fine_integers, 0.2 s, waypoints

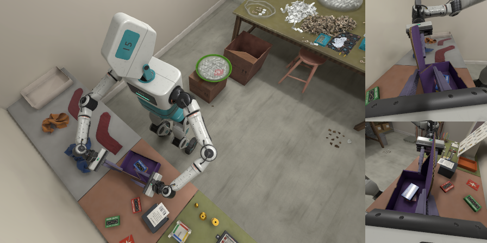R 559 68 169, -12 73 -67, 99 16 0, 3. L 533 171 160, 15 -93 -34, -99 -16 0, 46. Base. Camera 473 574 1280, -32 -29 -90, -55 83 -7
55924,6798,16924,-15586,-18426,-6959,262,53310,17054,15991,16010,-13585,11187,4566,0,0,0

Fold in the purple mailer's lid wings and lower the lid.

55873,6872,16926,-15583,-18425,-6968,11,54006,15940,15992,16045,-13565,11217,4548,-1,4,3
